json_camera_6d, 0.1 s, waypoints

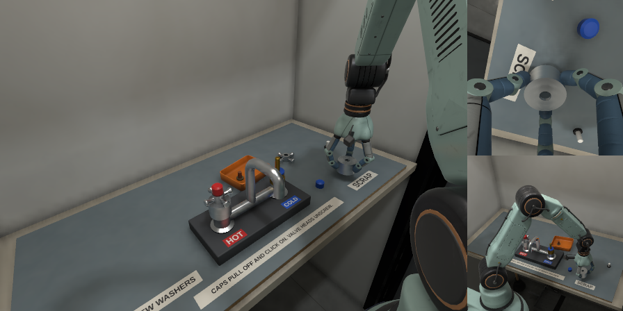R 316 22 685, 8 85 51, -51 -41 76, 42, tips 0 -29 146, 25 14 146, -25 15 146. Base. Camera 456, -8 -86 -51
{"arm": {"position": [0.316, 0.022, 0.685], "rotation": [-0.858, 0.320, -0.402, -0.508, -0.408, 0.758], "gripper": 0.042, "thumb": [0.000, -0.029, 0.146], "index": [0.025, 0.014, 0.146], "middle": [-0.025, 0.015, 0.146]}, "base": [0.000, 0.000, 0.000]}

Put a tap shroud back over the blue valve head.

{"arm": {"position": [0.273, -0.002, 0.652], "rotation": [-0.649, 0.436, -0.624, -0.757, -0.285, 0.588], "gripper": 0.027, "thumb": [0.000, -0.008, 0.137], "index": [0.001, 0.000, 0.133], "middle": [0.000, 0.001, 0.132]}, "base": [0.000, 0.000, 0.000]}
